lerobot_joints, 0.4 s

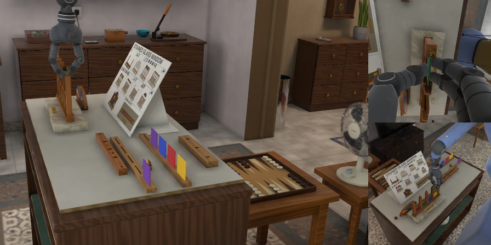R joints 123 34 -117 131 -67 19 3, 557 -125 219, -6 0 -100, -100 -2 6, 0, tips 0 -12 176, 15 10 178, -15 9 178. Torso joints 686. Base. Camera 349 -1748 610, 36 87 -34, 93 -37 4
{"j1.pos": 122.8, "j2.pos": 33.9, "j3.pos": -116.7, "j4.pos": 130.9, "j5.pos": -66.9, "j6.pos": 18.8, "j7.pos": 2.8, "grip.pos": 0, "thumb_x.pos": 0.0, "thumb_y.pos": -11.7, "thumb_z.pos": 176.1, "index_x.pos": 15.2, "index_y.pos": 10.0, "index_z.pos": 177.7, "middle_x.pos": -15.2, "middle_y.pos": 8.9, "middle_z.pos": 177.9, "t1.pos": 686.3, "forward.pos": 0.0, "left.pos": 0.0, "turn_left.pos": 0.0}

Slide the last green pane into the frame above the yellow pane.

{"j1.pos": 122.4, "j2.pos": 33.9, "j3.pos": -116.8, "j4.pos": 130.9, "j5.pos": -66.8, "j6.pos": 18.1, "j7.pos": 2.8, "grip.pos": 0, "thumb_x.pos": 0.0, "thumb_y.pos": -12.2, "thumb_z.pos": 176.0, "index_x.pos": 15.2, "index_y.pos": 10.5, "index_z.pos": 177.7, "middle_x.pos": -15.2, "middle_y.pos": 9.4, "middle_z.pos": 177.9, "t1.pos": 686.2, "forward.pos": 0.0, "left.pos": 0.0, "turn_left.pos": 0.0}
